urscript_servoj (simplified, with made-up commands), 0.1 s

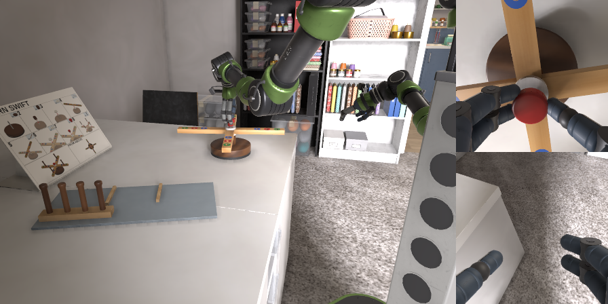R joints 31 -16 126 51 -82 63, 483 -329 145, 68 -18 -71, -26 -97 0, 59, tips 0 -39 145, 12 37 146, -12 37 146. L joints -7 37 68 25 -75 139, 721 103 144, -1 1 -100, 67 -74 -1, 25, tips 0 22 144, 12 -20 146, -12 -22 146. Torso joints 588. Base. Camera -390 728 511, 81 -45 -37, -49 -87 -1
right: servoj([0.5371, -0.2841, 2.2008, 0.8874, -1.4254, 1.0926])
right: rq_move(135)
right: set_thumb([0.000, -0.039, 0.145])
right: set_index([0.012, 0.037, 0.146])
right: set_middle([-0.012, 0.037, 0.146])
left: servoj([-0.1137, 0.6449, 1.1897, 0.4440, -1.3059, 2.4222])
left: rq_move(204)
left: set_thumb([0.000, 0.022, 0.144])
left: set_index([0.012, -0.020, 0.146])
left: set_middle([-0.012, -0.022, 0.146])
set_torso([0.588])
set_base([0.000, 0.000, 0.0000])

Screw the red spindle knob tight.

right: servoj([0.5389, -0.2855, 2.2014, 0.8898, -1.4253, 1.0908])
right: rq_move(134)
right: set_index([0.012, 0.038, 0.146])
right: set_middle([-0.012, 0.038, 0.146])
left: servoj([-0.0786, 0.7762, 0.9550, 0.6847, -1.5949, 1.7885])
left: rq_move(234)
left: set_thumb([0.000, 0.005, 0.138])
left: set_index([0.012, -0.005, 0.141])
left: set_middle([-0.012, -0.005, 0.141])
set_base([0.000, 0.000, -0.0004])
